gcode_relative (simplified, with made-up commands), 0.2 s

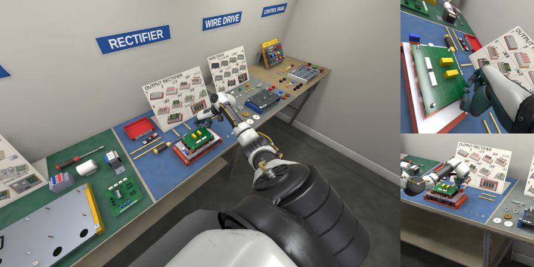R 510 -443 79, 5 5 -100, 75 66 7, 9, tips 17 28 106, 18 60 107, 7 45 64, -10 42 56, -22 41 52. Base. Head -39 48. Camera 53 -56 698, 52 -42 -75, -63 -77 0

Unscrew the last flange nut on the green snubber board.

G91 G1 X-0.8 Y-1.2 Z0.1 A-0.2 B0.0 C-16.8 S8.6
M100 (thumb) -0.1 2.1 -0.2
M100 (index) 0.1 1.2 0.1
M100 (middle) 0.0 -0.5 1.5
M100 (ring) 0.0 -0.5 1.1
